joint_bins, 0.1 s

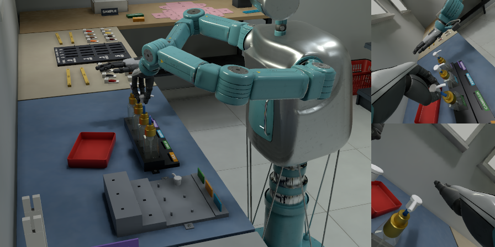R joints 109 67 -108 125 16 -55 93, 586 -269 164, 53 6 -84, 85 -5 53, 30, tips 56 104 75, 26 143 97, 4 153 102. L joints 108 18 -87 78 103 -59 -9, 552 -34 201, 1 -3 -100, -35 94 -3, 9, tips 15 -35 124, 24 -58 126, 6 -60 125. Torso joints 261. Base. Camera 861 1461 839, -26 -86 -43, -96 29 0

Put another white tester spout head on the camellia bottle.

128 128 128 128 128 128 128 79 128 128 128 128 128 128 128 128 128 127 128 127 129 127 129 128 0 128 128 128 128 128 128 128 128 128 128 128 128 128
